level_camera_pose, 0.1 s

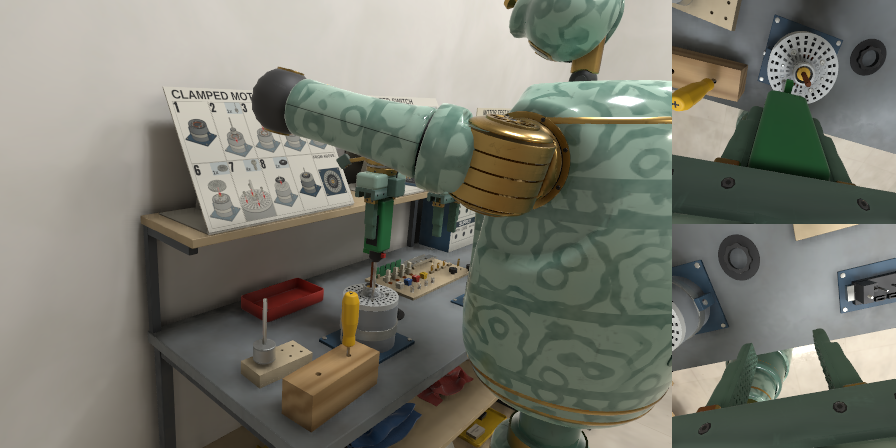R 279 313 1115, 0 100 -1, 69 1 72, 56. L 100 272 939, 0 100 -1, 63 1 78, 42. Base. Camera 548, 1 27 96, 100 -5 0
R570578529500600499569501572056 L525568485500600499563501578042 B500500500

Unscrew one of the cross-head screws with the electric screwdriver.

R569578529500600499569501572056 L525571485500600499563501578032
